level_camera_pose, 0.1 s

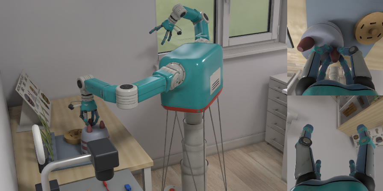R 79 485 2354, -58 76 28, -80 -46 -40, 126, tips 0 -73 123, 72 0 123, 0 72 123, -72 0 123. L -309 764 1673, -1 100 -1, -96 -1 29, 20, tips 0 16 122, 17 0 123, 0 -18 122, -17 0 122. Base. Camera 920, -2 35 94, 100 5 0
R520621838442576528420454460126t500500500i500500500m500500500r500500500 L423691668499600499404499529020t500500500i500500500m500500500r500500500 B500500500

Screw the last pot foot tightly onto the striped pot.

L423691668499600499411499545005t500483490i474500484m500523486r523500486
